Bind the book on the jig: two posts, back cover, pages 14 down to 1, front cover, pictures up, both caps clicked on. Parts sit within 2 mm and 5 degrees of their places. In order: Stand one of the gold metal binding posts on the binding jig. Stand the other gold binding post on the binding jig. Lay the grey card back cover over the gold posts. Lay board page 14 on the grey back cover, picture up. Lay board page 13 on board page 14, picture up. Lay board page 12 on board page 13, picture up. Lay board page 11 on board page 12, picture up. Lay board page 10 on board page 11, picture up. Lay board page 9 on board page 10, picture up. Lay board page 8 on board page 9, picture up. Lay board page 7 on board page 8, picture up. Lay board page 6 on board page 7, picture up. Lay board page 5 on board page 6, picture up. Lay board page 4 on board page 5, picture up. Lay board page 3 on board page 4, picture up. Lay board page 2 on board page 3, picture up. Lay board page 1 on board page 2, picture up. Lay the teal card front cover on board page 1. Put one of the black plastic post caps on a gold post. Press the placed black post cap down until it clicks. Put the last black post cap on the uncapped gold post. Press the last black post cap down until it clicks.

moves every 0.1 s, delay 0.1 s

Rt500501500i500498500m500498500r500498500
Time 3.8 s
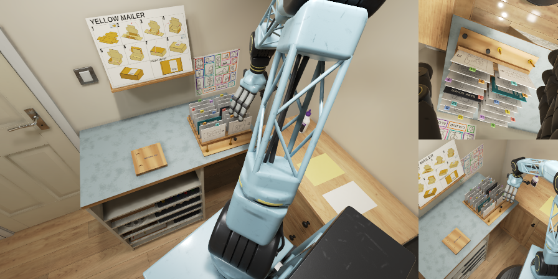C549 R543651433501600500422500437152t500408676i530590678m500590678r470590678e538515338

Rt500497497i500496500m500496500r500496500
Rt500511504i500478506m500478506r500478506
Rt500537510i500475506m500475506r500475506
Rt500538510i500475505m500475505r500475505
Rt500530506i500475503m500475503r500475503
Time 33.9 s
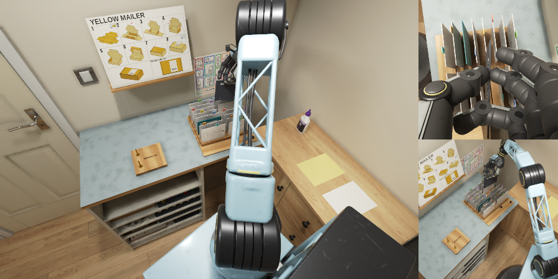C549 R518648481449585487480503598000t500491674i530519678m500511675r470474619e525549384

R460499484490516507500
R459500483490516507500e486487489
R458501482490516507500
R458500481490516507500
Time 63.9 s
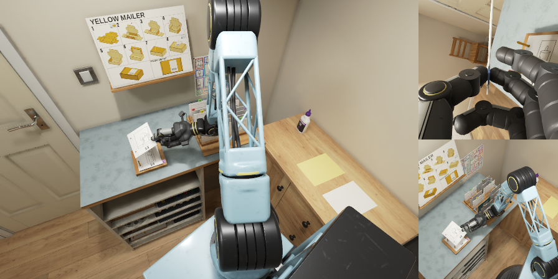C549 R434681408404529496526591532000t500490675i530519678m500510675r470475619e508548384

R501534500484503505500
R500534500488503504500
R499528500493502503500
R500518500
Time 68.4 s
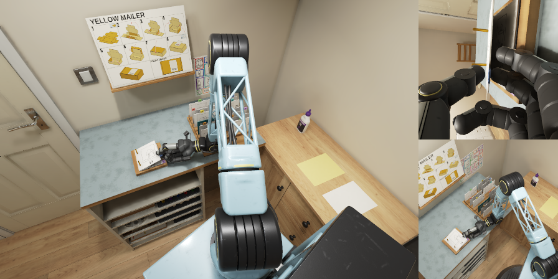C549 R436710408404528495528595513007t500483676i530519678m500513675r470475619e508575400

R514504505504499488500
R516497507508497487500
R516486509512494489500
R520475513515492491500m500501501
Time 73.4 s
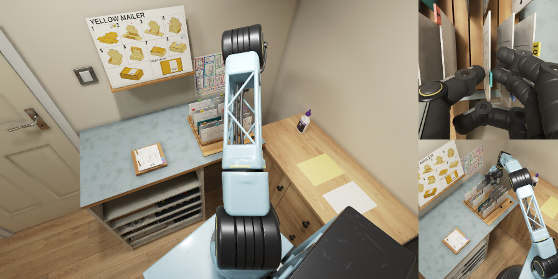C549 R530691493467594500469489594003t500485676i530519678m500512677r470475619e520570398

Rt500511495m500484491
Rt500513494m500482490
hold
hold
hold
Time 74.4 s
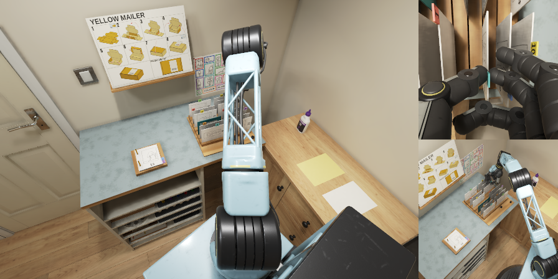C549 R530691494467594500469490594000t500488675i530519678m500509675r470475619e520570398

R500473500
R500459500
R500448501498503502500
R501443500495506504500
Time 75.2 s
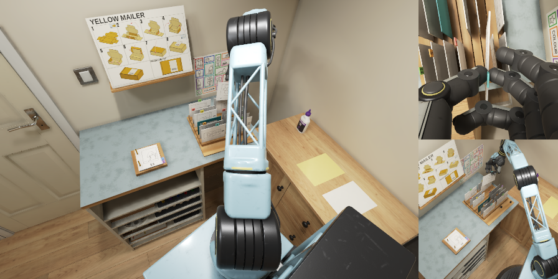C549 R530655494459591495484498599000t500488675i530519678m500508675r470475619e522560392

R485470487487514508500
R480482482487514508500
R474494477487514507500
R470504475486514507500
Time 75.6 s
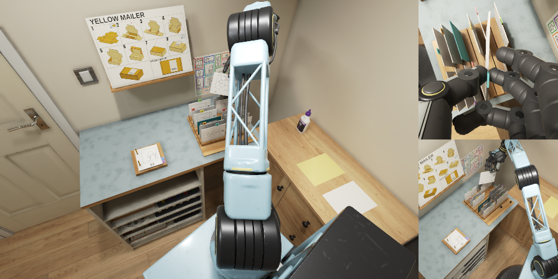C549 R524644489450586490501512599000t500488675i530519678m500508675r470475619e523557390

R468510473486514507500
R466511472486513507500
R462512470487513507500e486487491
R460513469487513507500e485487491
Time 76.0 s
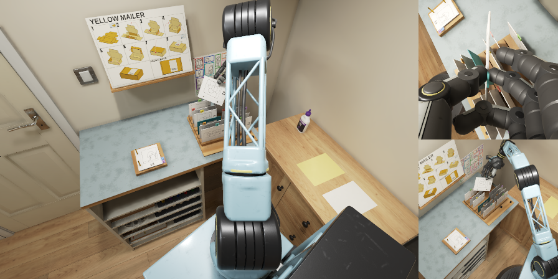C549 R509648477439577484519534592000t500488675i530519678m500508675r470475619e519551386

R459515468486513507500e486488491
R458516467486513507500e488489491
R457517467486513507500e488490491
R456518467486513507500e488492492
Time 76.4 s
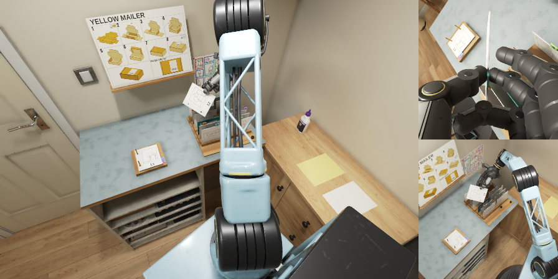C549 R494653466430569484530550581000t500488675i530519678m500508675r470475619e513546382

R456518467487512508500e489494494
R457519466487511508500
R457520466487511508500
R457521466487511508500
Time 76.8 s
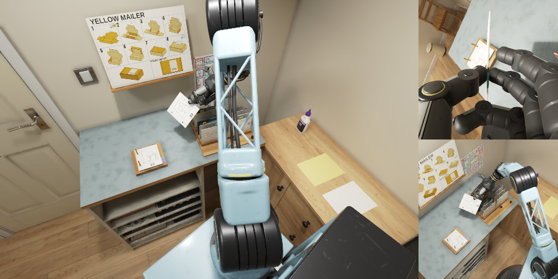C549 R476660453420558485537567564000t500488675i530519678m500508675r470475619e509543379

R458523466487510509500
R459523466487509509500
R461525466487509509500e492511509
R462526465487509510500e491515512
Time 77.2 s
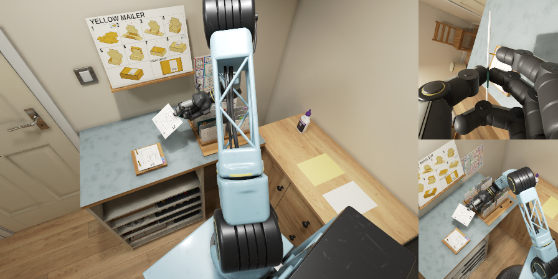C549 R457670437411544488535583543000t500488675i530519678m500508675r470475619e506545380

R463529464487508511500
R465531465487507511500
R468535466487506511500
R470537468487505511500
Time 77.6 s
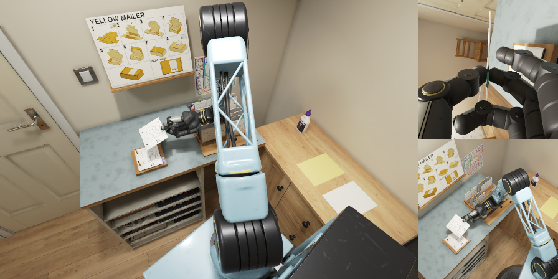C549 R441682423404528492525594523000t500488675i530519678m500508675r470475619e503553387

R477539474488504511500
R484536482490503509500e499548526
R492527490494501505500
R496516496498500502500
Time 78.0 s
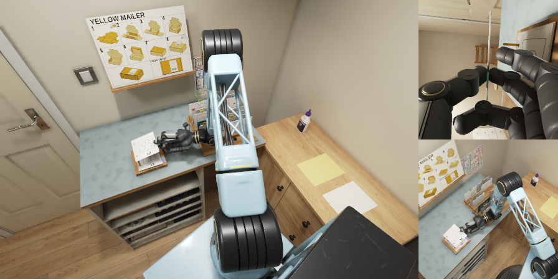C549 R432697414401513494513599507000t500488675i530519678m500508675r470475619e503571398

R499507499
hold
hold
hold
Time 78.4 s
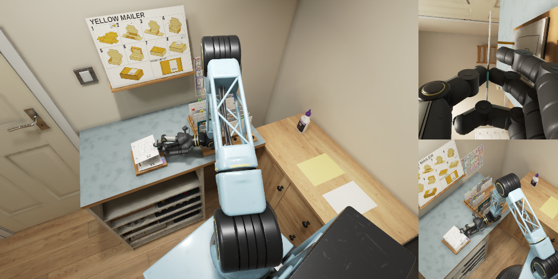C549 R432700414401512493512599506000t500488675i530519678m500508675r470475619e503577400

R501502500500500499500
R502506500
R502508500
R501509500
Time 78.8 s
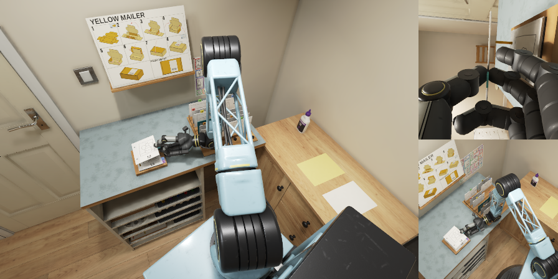C549 R432701414401513493513599506000t500488675i530519678m500508675r470475619e503577401

R500507500501500499500
R500505500501500498500
R500503500501500497500
R499504499501500496500
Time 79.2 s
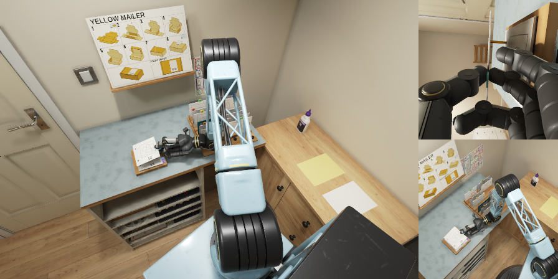C549 R433703414401514493514599507000t500488675i530519678m500508675r470475619e503579401

R498507499502500495500
R498510499503500493500
R499509499503500493500
R499506499503500494500
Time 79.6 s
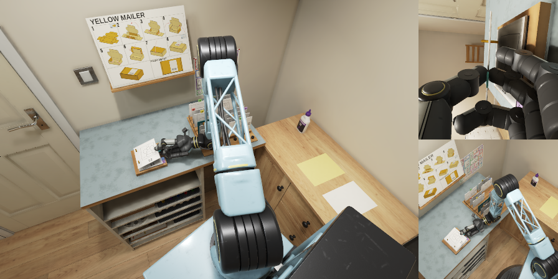C549 R432707413403523494522597510000t500488675i530519678m500508675r470475619e500577400

R499503499
hold
hold
hold
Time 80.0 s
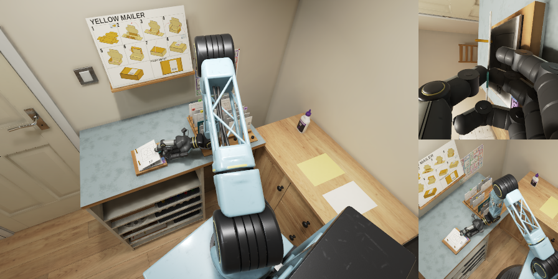C549 R432708413404527495526596512000t500488675i530519678m500508675r470475619e498576399

Rt500493500m500513502
Rt500489500m500514502
R500500500t500486500m500515502
Rt500495500m500507501
Rt500503500m500498500
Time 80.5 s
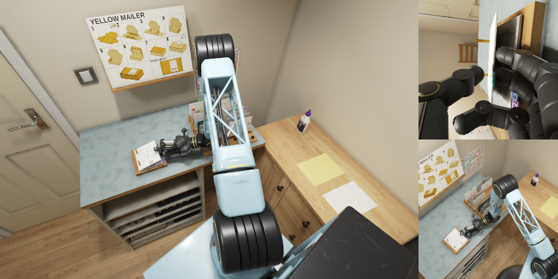C549 R432708413404527495526596512018t500480675i530519678m500521677r470475619e498576399

Rt500506500m500493500
Rt500505500m500488499
Rt500503500m500494499
Rm500500499
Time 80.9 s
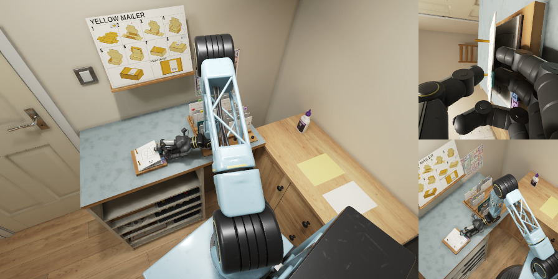C549 R432708413404527495526596512012t500482675i530519678m500517677r470475619e498576399

Rm500503500
hold
Rm500502500
hold
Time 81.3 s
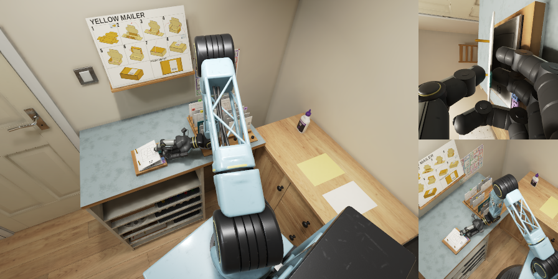C549 R432708413404526495526596512008t500484675i530519678m500515676r470475619e498576399

R501500500500500499500
R503501501500500498500
R506502502500500496500
R509504504500500494500
